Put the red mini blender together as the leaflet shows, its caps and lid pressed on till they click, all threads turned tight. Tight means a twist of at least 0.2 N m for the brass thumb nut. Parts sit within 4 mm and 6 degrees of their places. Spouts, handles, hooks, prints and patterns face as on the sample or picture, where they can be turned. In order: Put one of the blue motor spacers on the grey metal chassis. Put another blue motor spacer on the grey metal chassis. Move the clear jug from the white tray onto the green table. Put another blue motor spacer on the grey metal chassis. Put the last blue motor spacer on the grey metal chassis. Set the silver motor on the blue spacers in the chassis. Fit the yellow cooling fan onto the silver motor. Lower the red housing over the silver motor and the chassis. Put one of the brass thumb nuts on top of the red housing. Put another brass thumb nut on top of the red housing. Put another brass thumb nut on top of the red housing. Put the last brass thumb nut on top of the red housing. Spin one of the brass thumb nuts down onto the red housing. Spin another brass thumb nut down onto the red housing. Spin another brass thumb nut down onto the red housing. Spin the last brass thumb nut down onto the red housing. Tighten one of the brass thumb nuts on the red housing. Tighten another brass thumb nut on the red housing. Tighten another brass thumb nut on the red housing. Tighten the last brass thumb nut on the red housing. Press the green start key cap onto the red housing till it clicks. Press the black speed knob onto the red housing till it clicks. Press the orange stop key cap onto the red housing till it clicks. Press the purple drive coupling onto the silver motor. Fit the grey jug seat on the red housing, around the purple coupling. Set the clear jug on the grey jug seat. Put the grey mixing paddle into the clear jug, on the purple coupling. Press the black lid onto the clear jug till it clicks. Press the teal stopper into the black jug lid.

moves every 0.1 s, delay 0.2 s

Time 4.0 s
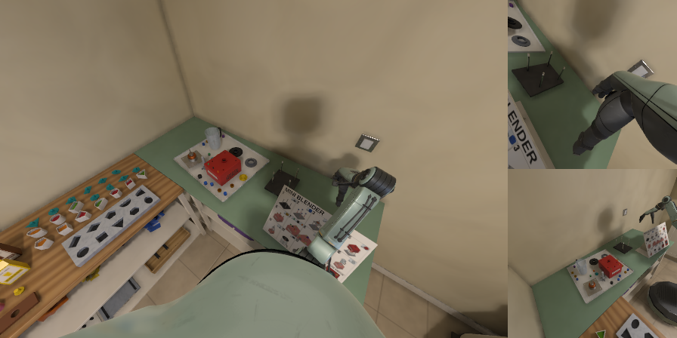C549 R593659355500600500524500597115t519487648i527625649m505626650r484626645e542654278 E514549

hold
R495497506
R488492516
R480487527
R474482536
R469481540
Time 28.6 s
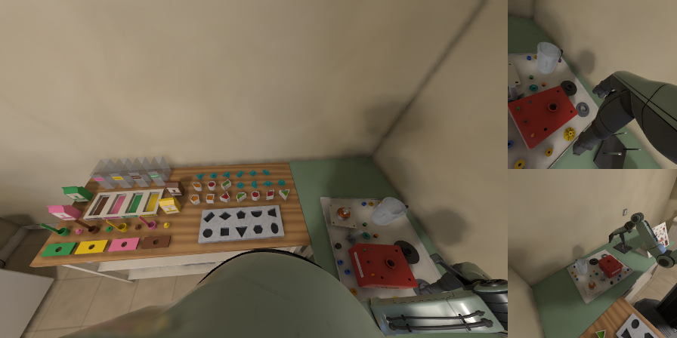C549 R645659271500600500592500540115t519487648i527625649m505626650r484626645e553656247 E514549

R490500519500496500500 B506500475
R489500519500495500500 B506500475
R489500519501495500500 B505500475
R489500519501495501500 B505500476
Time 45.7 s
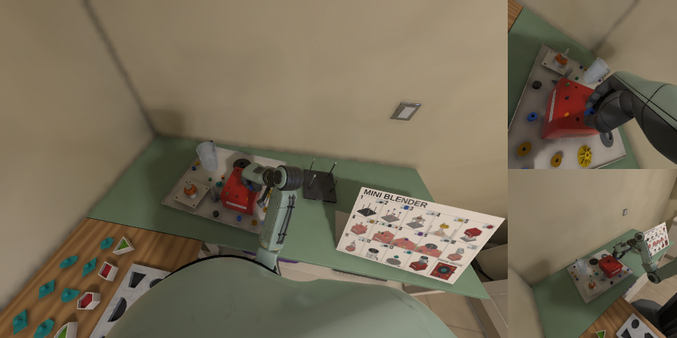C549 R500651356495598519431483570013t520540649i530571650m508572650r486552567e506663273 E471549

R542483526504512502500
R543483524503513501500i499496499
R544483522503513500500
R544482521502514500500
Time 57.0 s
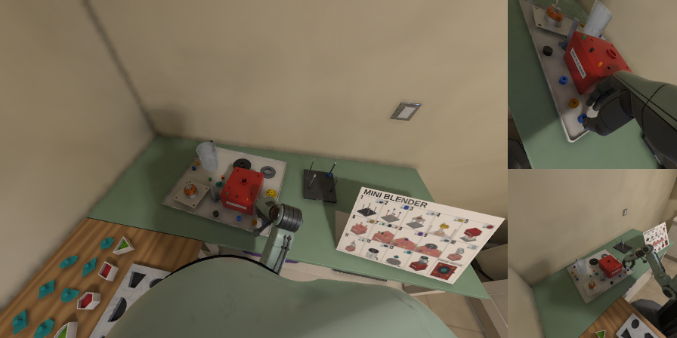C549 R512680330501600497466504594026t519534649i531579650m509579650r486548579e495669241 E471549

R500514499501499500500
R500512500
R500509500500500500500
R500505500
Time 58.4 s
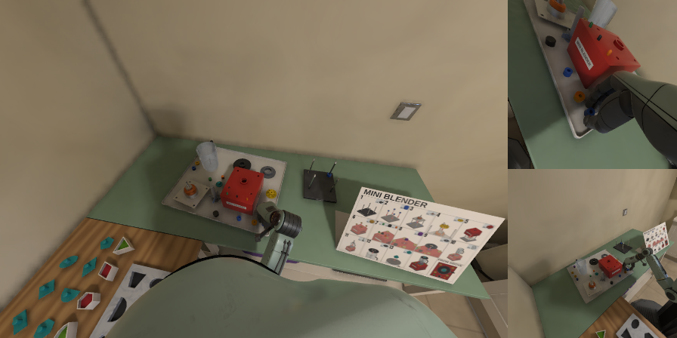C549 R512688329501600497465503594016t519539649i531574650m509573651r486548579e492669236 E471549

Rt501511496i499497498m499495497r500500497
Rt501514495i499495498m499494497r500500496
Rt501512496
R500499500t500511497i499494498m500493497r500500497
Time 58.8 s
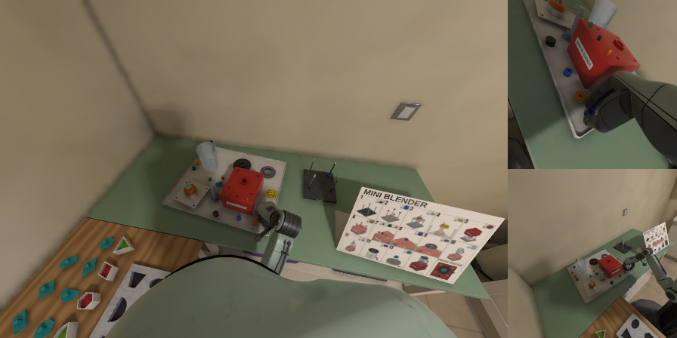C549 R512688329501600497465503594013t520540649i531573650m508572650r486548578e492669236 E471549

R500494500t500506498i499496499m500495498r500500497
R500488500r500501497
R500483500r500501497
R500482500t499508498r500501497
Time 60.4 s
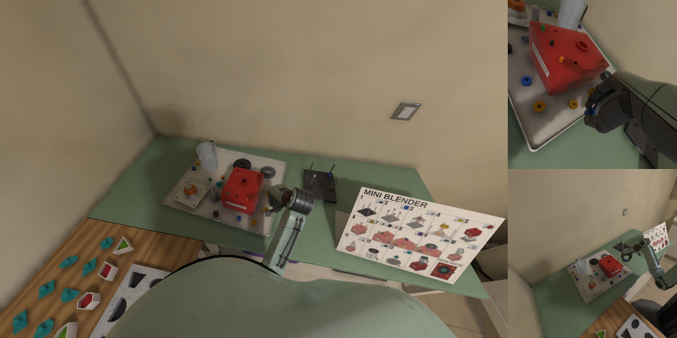C549 R527673345500600496480504598012t519541648i530572650m508571650r486551567e504667259 E471549

R534481537501511499500
R534481538501511499500
R534482538501510499500i499494498m500493497
R533482538501510500500
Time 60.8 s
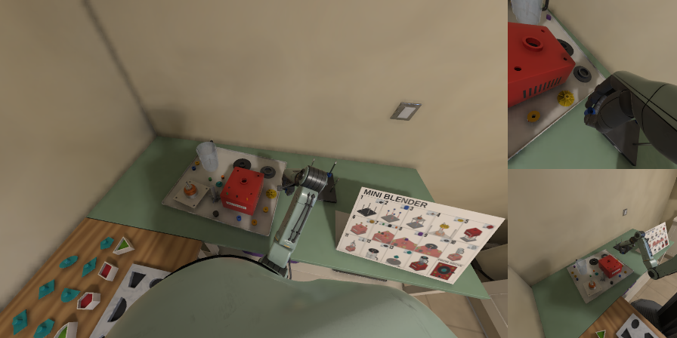C549 R542665362499600496496504600012t519541648i530572650m508572650r486551567e515660276 E471549

R534482538501511500500
R534482537501511499500
R533482537501511499500
R533482538501511499500
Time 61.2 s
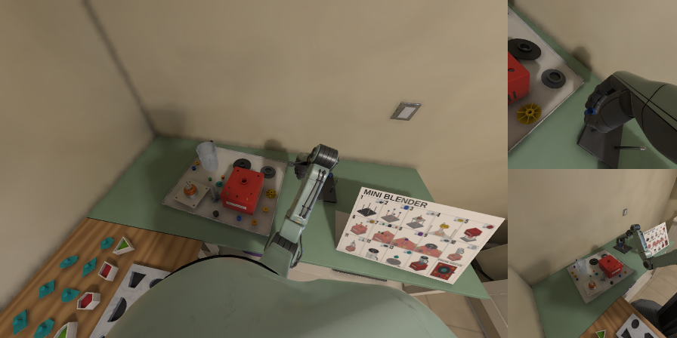C549 R557657379498600496511504599012t519541649i530572650m508572650r486551567e524651291 E471549

R533482538501510499500
R531484536501510499500
R524495527501508499500
R514505516501504499500
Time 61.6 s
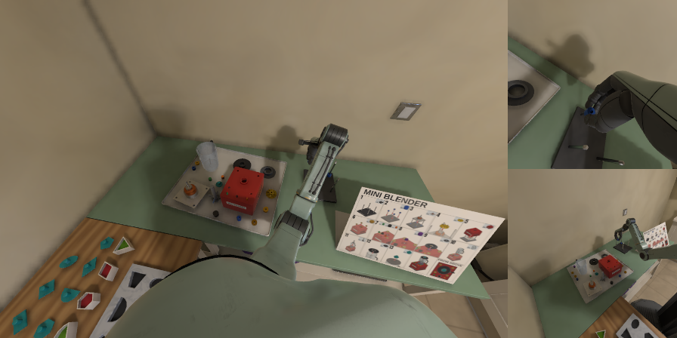C549 R571649395497600496527504596012t519541649i530572650m508572650r486551567e533637305 E471549

R505507507501502499500
hold
Rt500509497i500496498m500494498
Rt499507498i500496499m500495498
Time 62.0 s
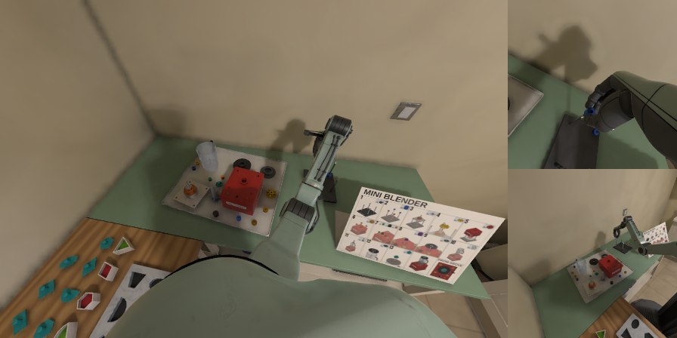C549 R579649404497600497535504594012t519541649i530572650m508572650r486551567e535630310 E471549

R500501500
R501506500501500499500i499497499
R501511500t500508498
R501513499
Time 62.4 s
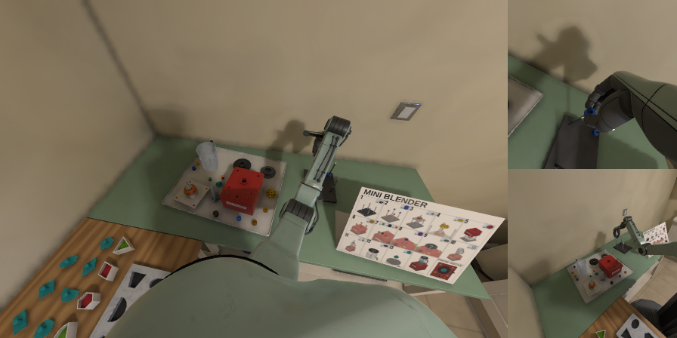C549 R579649404498600497535503594012t519541649i531572650m509572650r486551567e535631310 E471549

R500511500
R500509500t500509497
R500507500i499496499
hold
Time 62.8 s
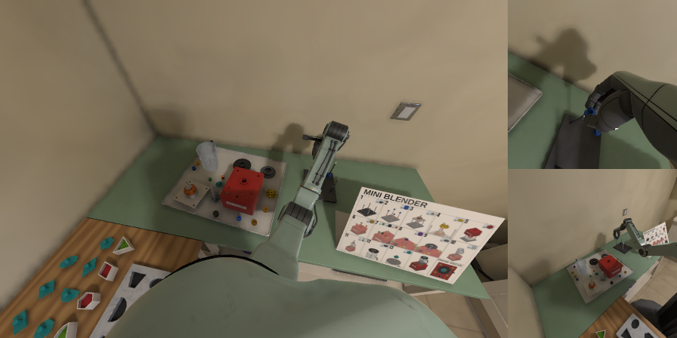C549 R579654404499600498535502594012t519541649i531572649m509572650r486551567e534633308 E471549

hold
hold
R500504500
R500509500
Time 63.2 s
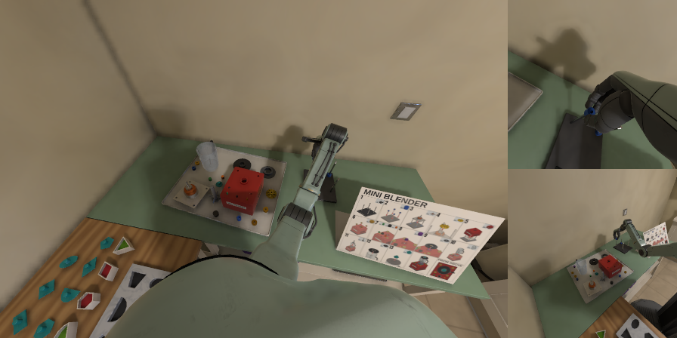C549 R579656404499600498535502594012t519541648i531572650m509572650r486551567e534634308 E471549

R501514500
R501517500
R501523500t501508498i499497499
R501528500
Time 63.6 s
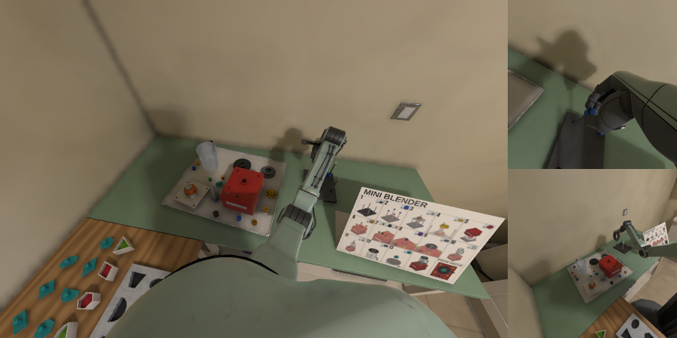C549 R579660404499600498535502594012t519541648i531572650m509571650r486551567e534635307 E471549

R501531500
R501531500
R501530500
R500528500t499510497i500496499
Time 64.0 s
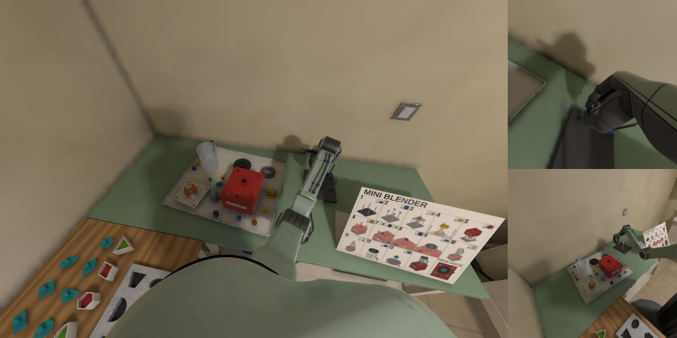C549 R579673404498600498535503594012t520540648i530572650m509571650r486551567e532638305 E471549

R500521500t499512497i499495499m499495498
R501513500
R501505500t499508498i499497499m500496499
Rt499510497
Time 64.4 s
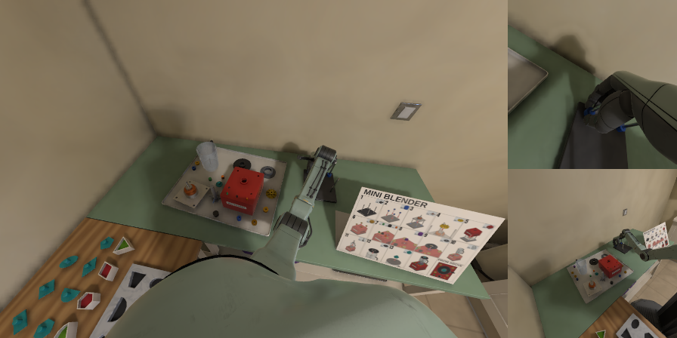C549 R579683404498600498535503594012t520540649i531571650m508571650r486551567e531640302 E471549

R501501500t499511497i500496499m500495498
Rt500512496i499495498
Rt500509497i499496499m500496498
Rt500503499i499499499m500499499
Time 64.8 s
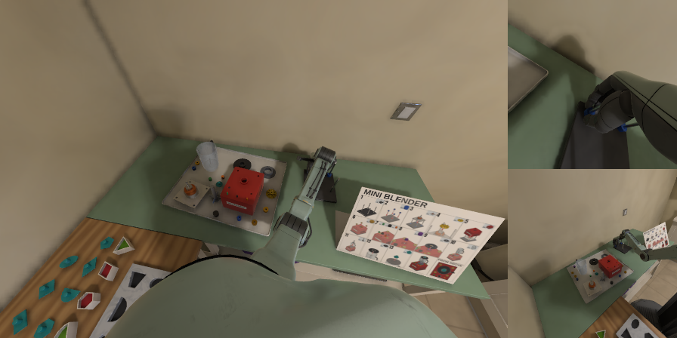C549 R579684404499600498535502594012t519540649i531571650m508571650r486551567e531640302 E471549

Rt500499500i500501500m500501500
Ri500501500
Rt500499500i500501500m500501500
Ri500502500m500502500
Rt500497500i500504500m500504500
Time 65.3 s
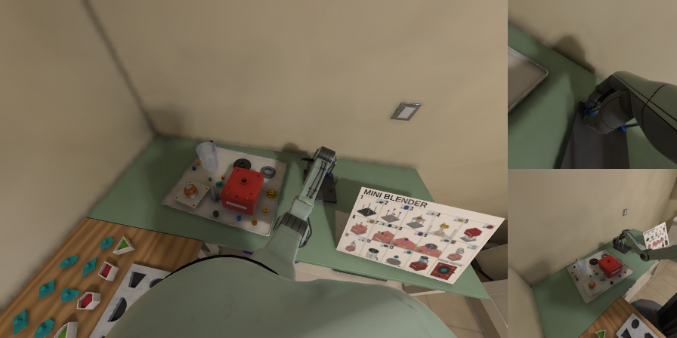C549 R580684404499600498535502594015t520538649i531573650m508572650r486551567e531640302 E471549

Rt500494500i500507500m500507500r500499503
Rt500495500i500505500r500497507
Rt500498500i500502500m500503500r500497508
R500500500r500499507
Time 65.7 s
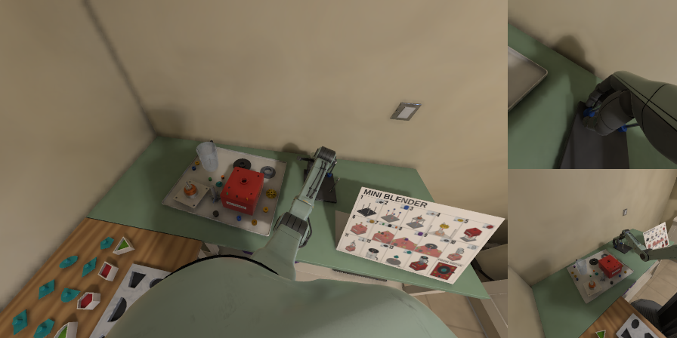C549 R580684404499600498535502594025t520534649i531578650m508577650r486550569e531640302 E471549

R500496500r500500505
R500492500
R500493500r500500502
hold
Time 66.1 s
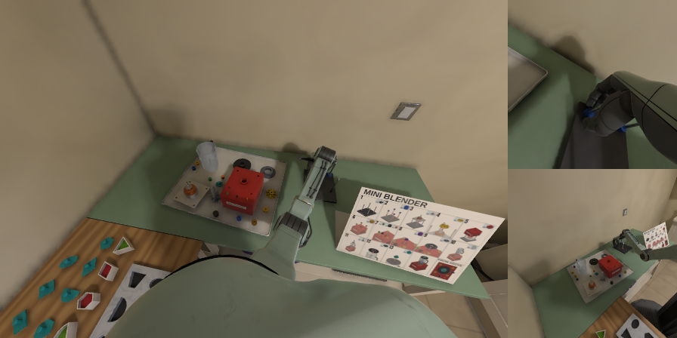C549 R580683404499600498535502594027t520533649i531579650m508579650r486548578e531640302 E471549

hold
R500499500
R500497500t500498500i500502500m500502500
R499486500t500495500i500505500m500506500
R499473500t500491500i500508500m500509500
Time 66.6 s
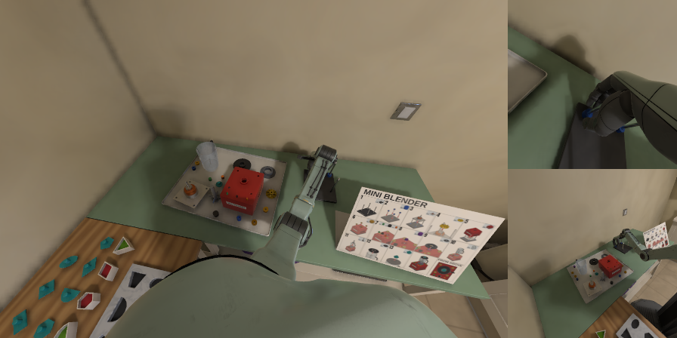C549 R580682404499600498535502594027t520533649i531579650m508579650r486548579e531640303 E471549

R495460500500498500500t500490500i500510500m500510500
R489453501500496500500t500489500i500511500m500510500
R476457502500493500500t500489500i500511500m500511500
R463465504499490500500t500489500i500511500m500511500
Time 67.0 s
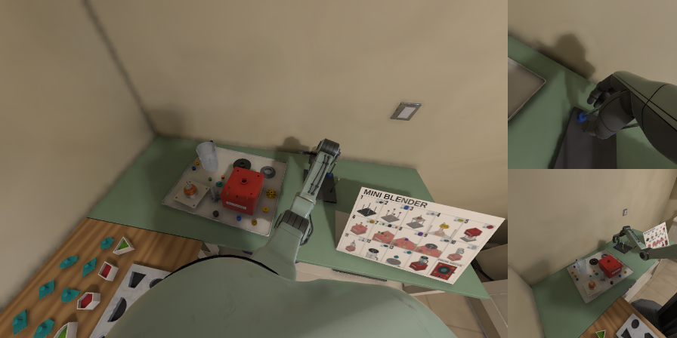C549 R579671404499600499534502594044t519525649i531587650m508588650r486548579e532638304 E471549

R453477505499487500500t500489500i500511500m500511500
R447487506500485501500t500489500i500511500m500511500
R445494505500484501500t500488500i500511500m500511500
R445494505499484500500t500488500i500511500m500511500
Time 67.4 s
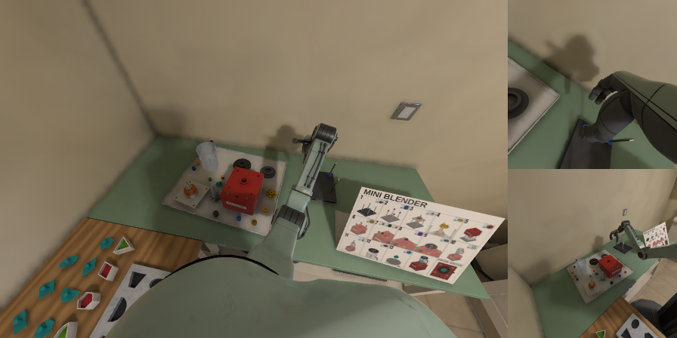C549 R564655406500600499520501598071t519511649i531602650m508602650r486548579e528637308 E471549

R445494505499484500500t500489500i500510500m500510500
R446494506500484501500t500490499i500510500m500510500
R446495506500484501500t500491499m500510500
R446494506500484501500i500505500
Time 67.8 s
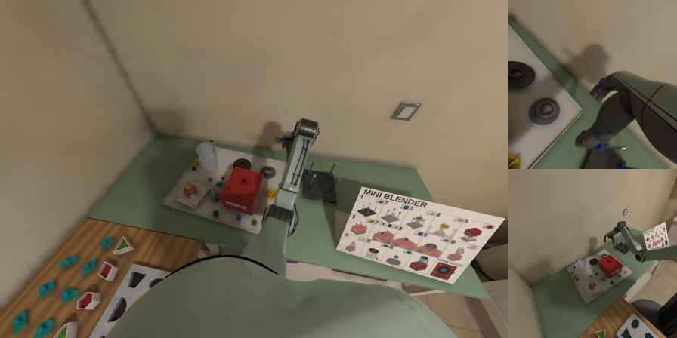C549 R540652408501600498497502600101t519496649i531616650m508616650r486548579e520638310 E471549

R446494505500484501500i500503499
R447494505500484500500
R447494505500485500500
R446494506500485501500
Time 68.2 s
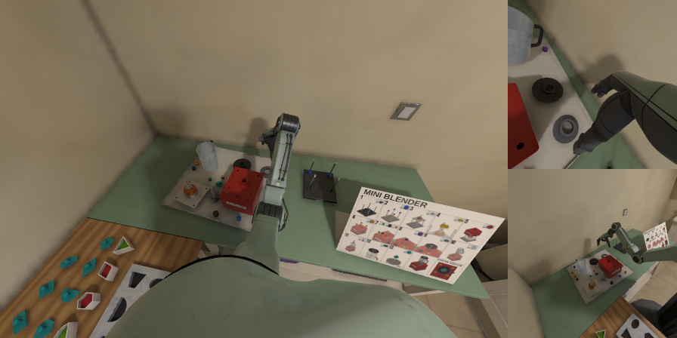C549 R516650410501600499472501596115t519488647i531624650m509626650r486548579e512638313 E471549

R446494506500484501500
R447494505501484501500
R447494505501485501500
R447494505500485501500
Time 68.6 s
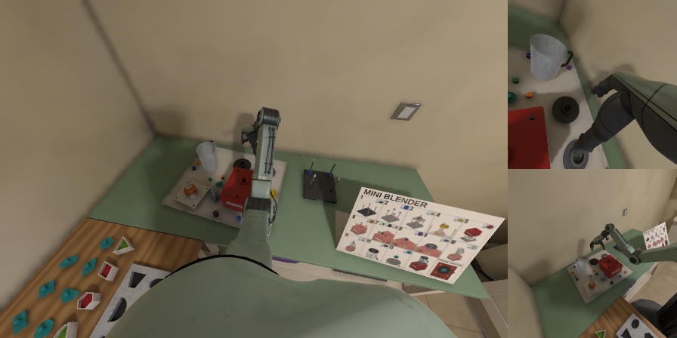C549 R493647413501600499450502587115t519487647i531621650m509626650r486548579e503635317 E471549

R446493506500485500500
R446494506500485500500
R446494505501484501500
R447494505501484501500
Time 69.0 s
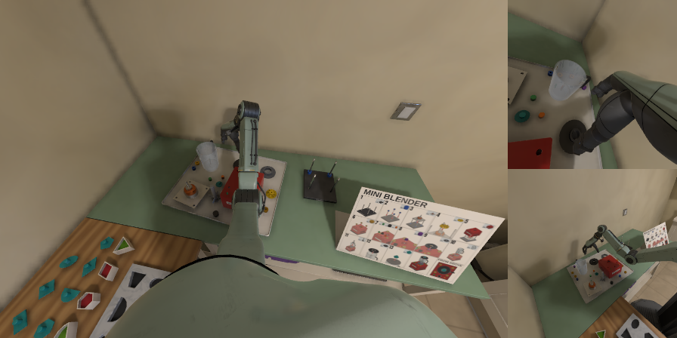C549 R469645415502600499431502573115t519487647i531621650m509626650r486548579e494629322 E471549

R449497505500485501500
R453502505500487501500
R468512503501491501500
R486519502501496501500
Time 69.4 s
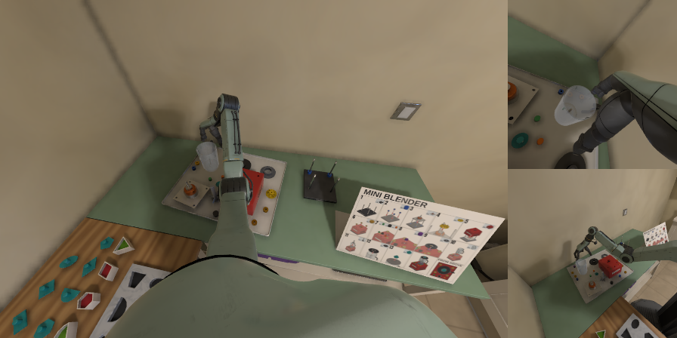C549 R446643418501600500416501554115t519487647i531621650m509626650r486548579e483620328 E471549

R497515501
hold
hold
hold
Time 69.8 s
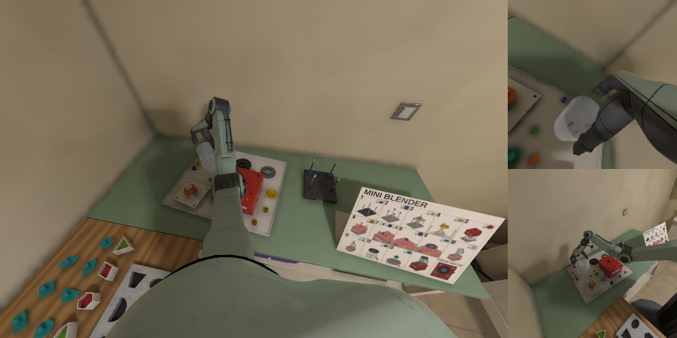C549 R436648418501600500411500546115t519487647i531621650m509626650r486548579e479618328 E471549

hold
hold
hold
hold
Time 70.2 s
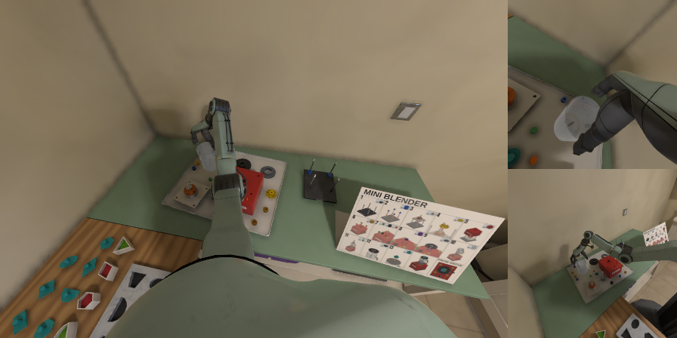C549 R436648418500600500412500547115t519487647i531621650m509626650r486548579e480618328 E471549

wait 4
R501508499500499500500
R502516499
R501518499
R500515500
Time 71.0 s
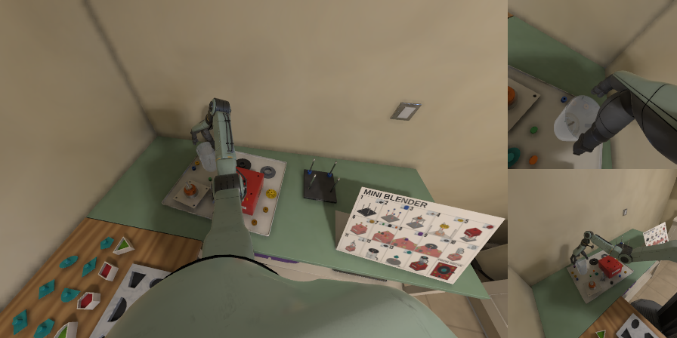C549 R437650418500600500411500546115t519487647i531621650m509626650r486548579e480619328 E471549

R500512500
R501510499i500505498
R501507499
Ri500505498
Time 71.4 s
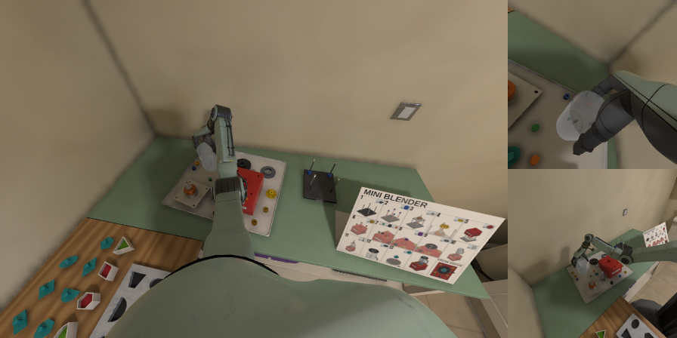C549 R437656418500600500411500546115t519487647i531622650m509626650r486548579e480621327 E471549

Ri500505498
Rt501501500i500506498
hold
Rt500506502i500502499m500499500
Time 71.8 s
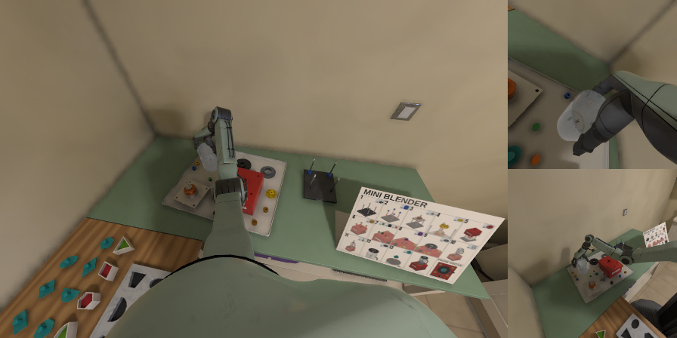C549 R437658418500600500411500546115t519486647i530624650m509626650r486548579e480622327 E471549

Rt500505502i500499501m500495500
Ri500498501m500492500
Rt500503501m500490500
Rt500501501m500490500
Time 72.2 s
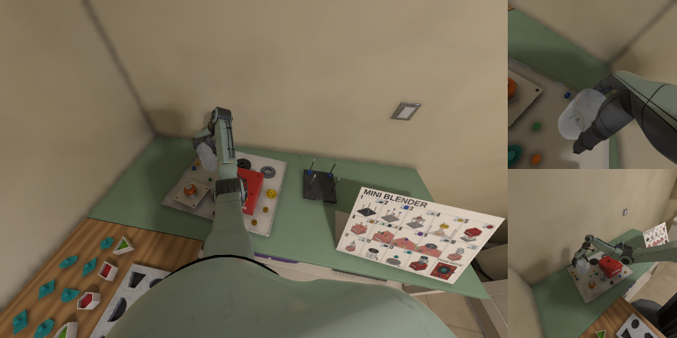C549 R437658418500600500411500546115t520489648i530627649m509623650r486548579e480622327 E471549

Rt500508502i500495502m499500500
Rt500517504i500492503m500498501r500500497
Rt500523504i500489503m500494500
Ri499489503r500500496
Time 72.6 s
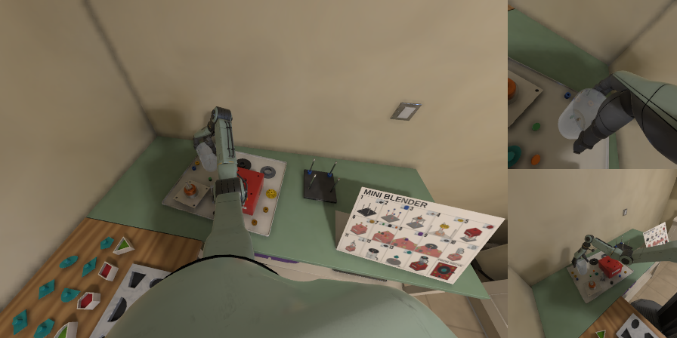C549 R437658418500600500411500546113t519490648i531626649m508618650r486548579e480621327 E471549

Rt502519503i499488504m500490500r500500497
Rr500500497
Ri499486504r500501497
hold
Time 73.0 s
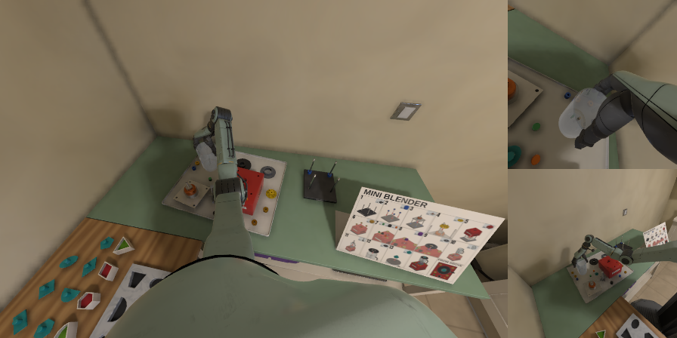C549 R437658418500600500411500546108t519495650i531627649m508618650r486548574e480621327 E471549

R500496500i499488503m500493500r500501497
R500490500
R500484500i499490503r500501497
R500480500
